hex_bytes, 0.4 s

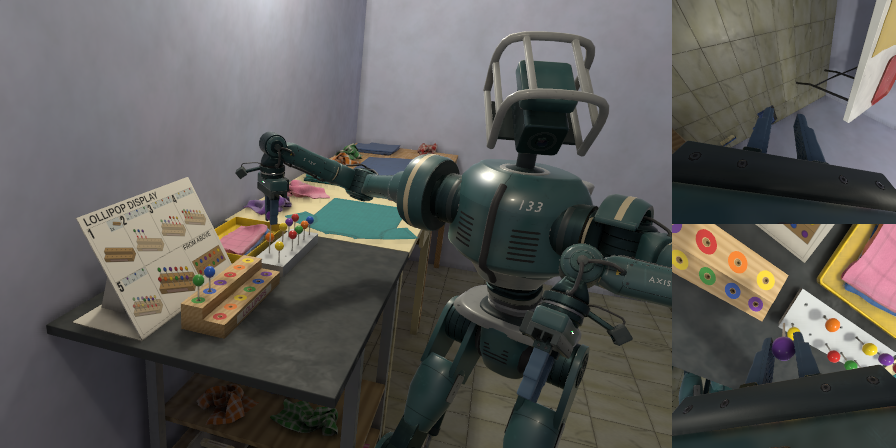R -150 481 1406, 1 100 0, -46 0 89, 25. L 322 478 669, -38 82 -42, -54 -57 -61, 28. Base. Camera 659, 2 33 94, 100 -7 0

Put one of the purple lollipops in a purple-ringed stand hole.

B305D181E800800800D09800800800800800800BE7800800800
